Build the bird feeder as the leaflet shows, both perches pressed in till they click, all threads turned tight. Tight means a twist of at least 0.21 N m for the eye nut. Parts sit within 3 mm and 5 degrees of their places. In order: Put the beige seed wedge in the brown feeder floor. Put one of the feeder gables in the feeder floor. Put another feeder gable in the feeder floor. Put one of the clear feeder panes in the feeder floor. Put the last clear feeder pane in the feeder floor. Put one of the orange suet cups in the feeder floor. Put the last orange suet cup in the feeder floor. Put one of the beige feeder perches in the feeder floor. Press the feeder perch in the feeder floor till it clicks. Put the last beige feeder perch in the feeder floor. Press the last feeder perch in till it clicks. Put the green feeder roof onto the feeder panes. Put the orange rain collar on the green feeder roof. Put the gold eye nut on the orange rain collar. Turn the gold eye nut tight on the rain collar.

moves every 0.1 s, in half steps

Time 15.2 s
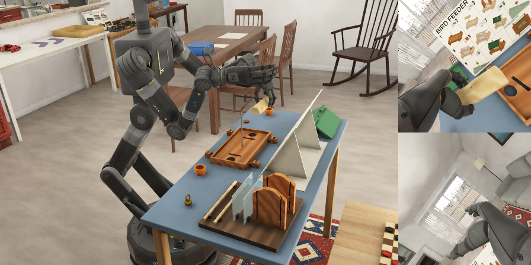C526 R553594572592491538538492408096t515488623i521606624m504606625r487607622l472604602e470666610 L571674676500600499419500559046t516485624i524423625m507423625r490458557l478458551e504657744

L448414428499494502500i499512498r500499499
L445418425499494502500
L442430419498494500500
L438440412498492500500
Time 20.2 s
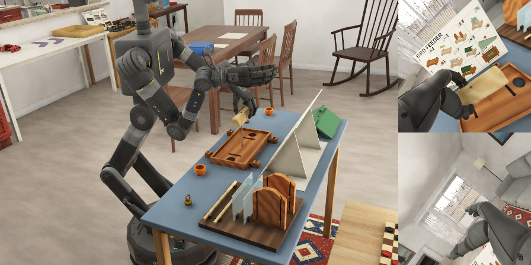C526 R553594571592491538538492408096t515488623i521606624m504606625r487607622l472604602e470666609 L541670635499600497415501552046t516484624i524423625m507423625r490458556l478458551e514653722

L499546502
L498546500
L498548500
L498548500
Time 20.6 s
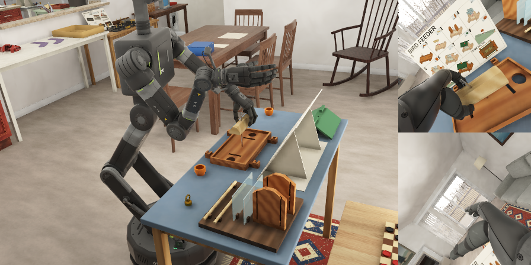C526 R553594571592491538538492408096t515488623i521606624m504606625r487607622l472604602e470666609 L541680635499600497415500552046t516484624i524423625m507423625r490458556l478458551e511656724

L499548502e488508511
L499546502
L499546502
L498548500500500500500
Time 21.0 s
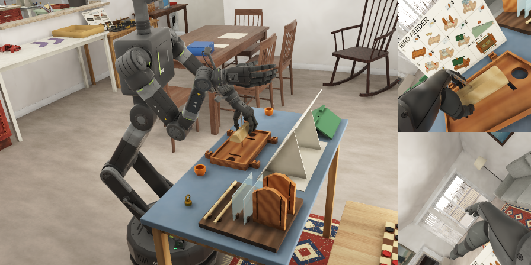C526 R553594571592491538538492408096t515488623i521606624m504606625r487607622l472604602e470666609 L541690635499600497415500552046t516484624i524423625m507423625r490458556l478458551e508658726

L498548500
L498546500
L498544500
L500536500
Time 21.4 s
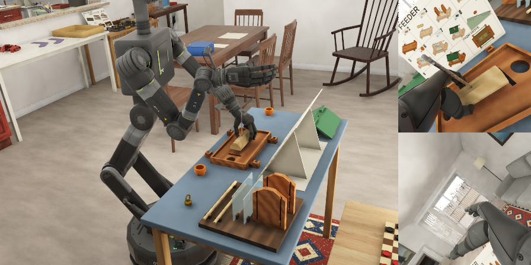C526 R553594571592491538538492408096t515488623i521606624m504606625r487607622l472604602e470666609 L542699635499600497415500552046t516484624i524423625m507423625r490458556l478458551e505661727

L498528500
L498514500
L498504500
Lt503477495m499512497r499499500
